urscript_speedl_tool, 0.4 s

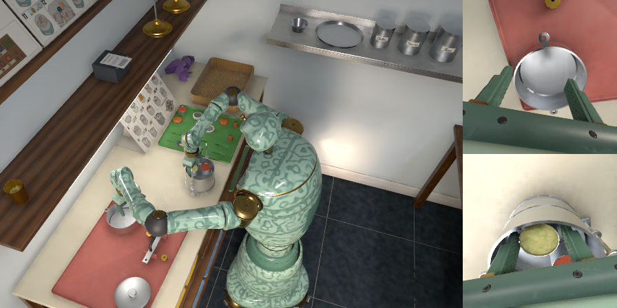R -133 1475 1183, 0 100 0, 35 0 94, 58. L -387 1436 934, 0 100 -1, -67 -1 -75, 74. Base. Camera 1556, 3 75 66, 100 -4 0

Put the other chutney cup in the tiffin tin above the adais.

speedl(in_tool([0.001, 0.002, -0.090, 0.01, -0.01, -0.02]), a=5) # right
rq_move(121) # right
speedl(in_tool([0.000, 0.000, 0.000, 0.00, 0.00, 0.00]), a=5) # left
rq_move(82) # left
set_base([0.000, 0.000, 0.000])
